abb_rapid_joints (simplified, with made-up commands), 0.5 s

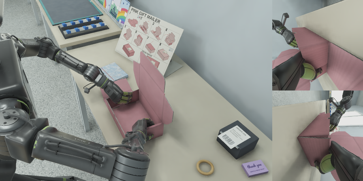R joints 83 43 -130 103 -44 -21 72, 506 -116 839, 73 4 -69, 1 100 8, 6, tips 12 37 122, 20 58 122, 4 57 125, -12 59 121, -27 60 109. L joints 42 49 -72 106 32 -26 -50, 510 131 843, 83 3 -55, 10 97 21, 0, tips 18 -40 124, 25 -54 127, 5 -51 124, -12 -49 120, -28 -49 109. Torso joints 456. Base. Camera 149 -745 1733, 32 68 -66, 90 -43 -1
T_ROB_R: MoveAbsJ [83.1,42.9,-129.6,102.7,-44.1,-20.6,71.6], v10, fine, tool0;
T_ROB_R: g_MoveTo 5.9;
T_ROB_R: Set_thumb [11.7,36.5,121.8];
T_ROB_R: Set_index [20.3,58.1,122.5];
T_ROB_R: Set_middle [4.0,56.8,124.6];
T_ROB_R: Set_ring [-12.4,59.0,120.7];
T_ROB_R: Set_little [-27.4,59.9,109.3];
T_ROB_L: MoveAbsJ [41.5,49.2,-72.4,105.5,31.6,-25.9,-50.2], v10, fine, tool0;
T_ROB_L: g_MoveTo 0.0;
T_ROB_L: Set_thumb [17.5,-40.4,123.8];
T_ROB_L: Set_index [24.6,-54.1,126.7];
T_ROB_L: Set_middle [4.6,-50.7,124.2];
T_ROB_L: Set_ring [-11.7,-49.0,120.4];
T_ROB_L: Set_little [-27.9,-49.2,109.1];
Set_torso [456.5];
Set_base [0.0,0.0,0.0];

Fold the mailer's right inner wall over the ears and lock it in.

T_ROB_R: MoveAbsJ [81.9,40.7,-131.2,101.4,-43.4,-23.2,68.3], v30, fine, tool0;
T_ROB_R: g_MoveTo 0.0;
T_ROB_R: Set_thumb [16.7,46.5,118.8];
T_ROB_R: Set_index [20.2,59.6,122.8];
T_ROB_R: Set_middle [3.9,53.6,123.4];
T_ROB_R: Set_ring [-12.3,58.3,120.2];
T_ROB_R: Set_little [-27.0,60.3,109.1];
T_ROB_L: MoveAbsJ [41.4,49.0,-72.5,105.1,31.3,-25.6,-50.5], v10, fine, tool0;
T_ROB_L: g_MoveTo 0.1;
T_ROB_L: Set_thumb [19.9,-68.1,110.6];
T_ROB_L: Set_index [19.0,-34.2,118.0];
T_ROB_L: Set_middle [4.8,-46.1,121.7];
T_ROB_L: Set_ring [-11.7,-48.8,120.3];
T_ROB_L: Set_little [-27.7,-49.9,109.1];
